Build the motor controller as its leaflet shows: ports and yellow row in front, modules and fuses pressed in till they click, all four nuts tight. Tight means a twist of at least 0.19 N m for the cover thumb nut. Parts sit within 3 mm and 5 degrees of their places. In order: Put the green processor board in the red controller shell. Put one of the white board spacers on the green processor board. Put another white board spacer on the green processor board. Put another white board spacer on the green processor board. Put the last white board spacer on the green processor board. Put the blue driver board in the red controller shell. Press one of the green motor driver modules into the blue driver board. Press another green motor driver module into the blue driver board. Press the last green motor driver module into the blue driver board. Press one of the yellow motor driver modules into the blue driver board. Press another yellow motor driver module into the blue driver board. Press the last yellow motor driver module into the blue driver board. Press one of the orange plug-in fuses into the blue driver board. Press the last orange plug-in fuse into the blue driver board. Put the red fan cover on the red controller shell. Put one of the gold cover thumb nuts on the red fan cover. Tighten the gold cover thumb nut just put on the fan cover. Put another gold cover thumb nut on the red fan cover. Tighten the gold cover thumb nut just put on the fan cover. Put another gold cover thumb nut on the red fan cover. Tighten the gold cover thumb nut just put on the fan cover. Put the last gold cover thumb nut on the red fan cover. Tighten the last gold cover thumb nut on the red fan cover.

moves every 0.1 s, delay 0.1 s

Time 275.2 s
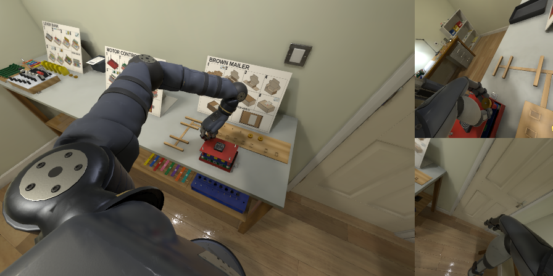C551 R634573226500600500562500578096t515488623i521606624m504606625r487607622l472604602e603584156 L502633369503600501586497551021t516471624i524433626m506435625r490458556l478459551e455555357 E538550

L499500501500448500500i500498500r500502506l500501503
L499500501500446500500l501501506
L498500500500446500500r500500503e470502497
L498500500500447500500r500500502
L499499500500447500500r500500502l500500502
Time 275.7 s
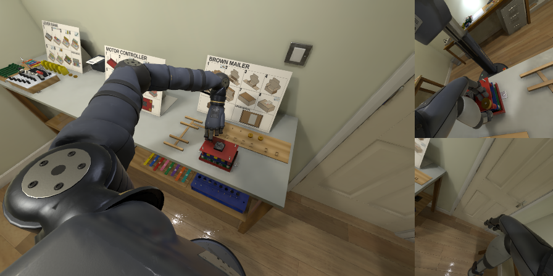C551 R634572226500600500562500578096t515488623i521606624m504606625r487607622l472604602e604583156 L501632369500600503511497599030t515476624i524430625m506431625r490460562l479460557e445557356 E538550

L499500500500446499500r500500502e457498489
L499500500500446499500r500500502
L499500499500446499500r500500502
L499500499500447500500
L500499499501450499500e466492483
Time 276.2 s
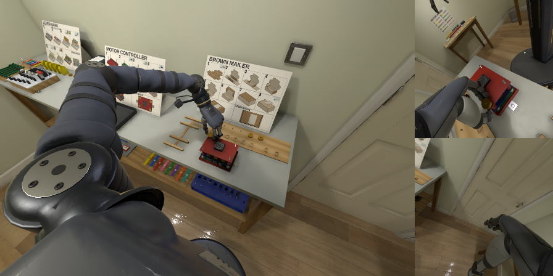C551 R634572226500600500562500578096t515488623i521606624m504606625r487607622l472604602e604583156 L501632369497600501423497564030t515476624i524430625m506431625r490460565l478460559e423556350 E538550

L500499499501457499500
L500499499501464499500
L500500499500467500500
L500500499500468500500
L500500498500469500500
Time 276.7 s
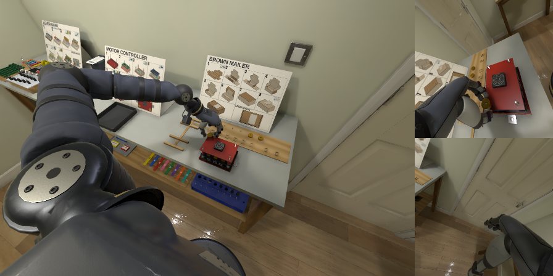C551 R634572226500600500562500578096t515488623i521606624m504606625r487607622l472604602e604583156 L501632369497600500400497492030t515476624i524430625m506431625r490460566l478460559e410553343 E538550

L500499499500469499500
L500500499500468500500
L501500500500466500500
L501500501501464500500
L501500501501459500500
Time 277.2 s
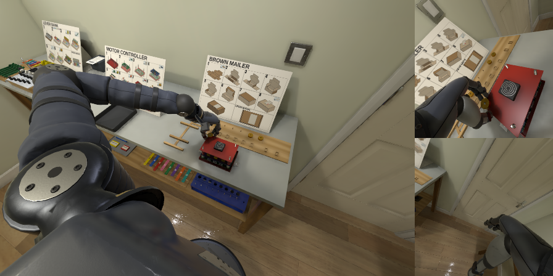C551 R634572226500600500562500578096t515488623i521606624m504606625r487607622l472604602e604583156 L501632369497600497421496438030t515476624i524430625m506431625r490460566l478460559e409554342 E538550

L501500500500452500500
L501500500500448500500e535507520
L500500500500446500500
L501500500500446501500e547508520
L500501500500446501500
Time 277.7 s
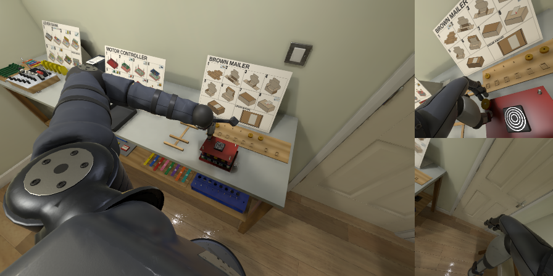C551 R634572226500600500562500578096t515488623i521606624m504606625r487607622l472604602e604583156 L501632369501600497496497400030t515476624i524430625m506431625r490460566l478460559e422558349 E538550

L500500500500460501500
L500501499499481501500
L499501499499495501500
hold
hold
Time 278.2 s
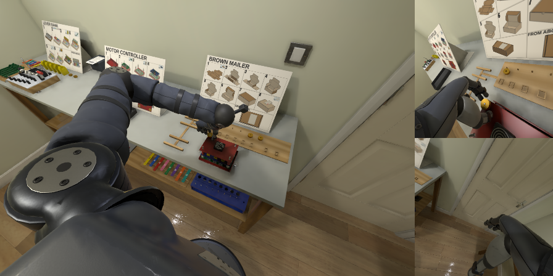C551 R634572226500600500562500578096t515488623i521606624m504606625r487607622l472604602e604583156 L501632369502600498550497413030t515476624i524430625m506431625r490460566l478460559e436561354 E538550

hold
Lt500495500i500504500m500505500
L500499500500501500500i500509500
L500499500500502500500t500495500i500504500m500505500
L500500500500502500500t500495500i499505500m500505500
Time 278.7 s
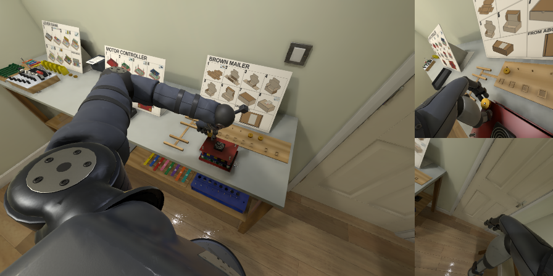C551 R634572226500600500562500578096t515488623i521606624m504606625r487607622l472604602e604583156 L501632369502600497549497413024t515473624i524434625m506434625r490460566l478460559e436561354 E538550

L500500500500504500500i499499500m500505500
L500500500500509500500t501494498i499505499m500503499e495495499
L500500500500525500500t502478492i498512496m500509495r500499498l501500498
L500500500500543500500t503468486i498518493m499514492r500500497
L500499500500552499500t502474490i498514495m500512495l501500497
